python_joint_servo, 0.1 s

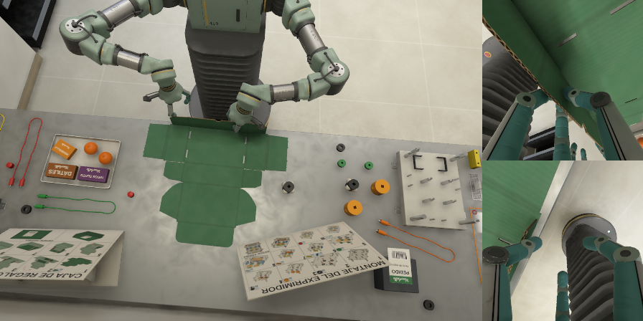R joints 104 43 -106 127 122 -94 -69, 393 -179 62, 0 0 -100, -100 3 0, 67, tips 0 -42 146, 36 21 147, -36 21 147. L joints 91 32 -91 110 120 -92 -76, 456 67 59, 0 -21 -98, 100 -2 1, 0, tips 0 8 146, 6 -4 144, -5 -4 146. Torso joints 330. Base. Camera 952 102 1149, -30 0 -95, -7 100 2
right.servo_j([1.809, 0.749, -1.858, 2.208, 2.125, -1.635, -1.196])
right.gripper.move(0.067)
right.move_thumb(0.000, -0.042, 0.146)
right.move_index(0.036, 0.021, 0.147)
right.move_middle(-0.036, 0.021, 0.147)
left.servo_j([1.583, 0.555, -1.597, 1.921, 2.090, -1.598, -1.331])
left.gripper.move(0.000)
left.move_thumb(0.000, 0.008, 0.146)
left.move_index(0.006, -0.004, 0.144)
left.move_middle(-0.005, -0.004, 0.146)
torso.move(0.330)
base.move(0.000, 0.000, 0.000)

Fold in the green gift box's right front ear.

right.servo_j([1.779, 0.686, -1.829, 2.050, 2.143, -1.635, -1.288])
right.gripper.move(0.068)
right.move_thumb(0.000, -0.042, 0.147)
right.move_index(0.037, 0.021, 0.147)
left.servo_j([1.571, 0.552, -1.602, 1.915, 2.081, -1.596, -1.335])
left.gripper.move(0.017)
left.move_thumb(-0.001, -0.014, 0.132)
left.move_index(-0.011, 0.012, 0.130)
left.move_middle(0.014, 0.014, 0.129)
